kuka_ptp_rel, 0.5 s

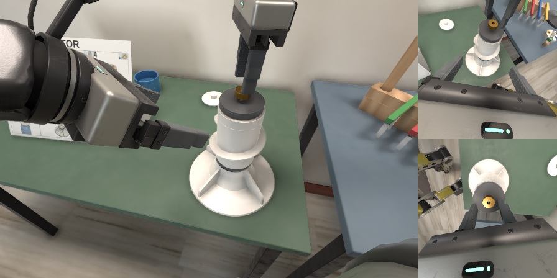R joints 108 53 -82 111 -70 103 -12, 384 -203 295, 2 6 -100, 96 -28 0, 45. L joints 122 33 -103 130 -95 34 39, 336 -64 292, 25 -71 -66, -94 -33 0, 105. Torso joints 297. Base. Head -22 46. Camera 115 -30 471, 65 -26 -72, -37 -93 0

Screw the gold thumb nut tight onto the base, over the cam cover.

R: PTP_REL {A1 0.19, A2 -2.08, A3 -0.67, A4 -1.18, A5 -0.61, A6 2.26, A7 -1.94}
L: PTP_REL {A1 -0.04, A2 0.07, A3 -0.02, A4 0.00, A5 0.03, A6 -0.02, A7 -0.09}
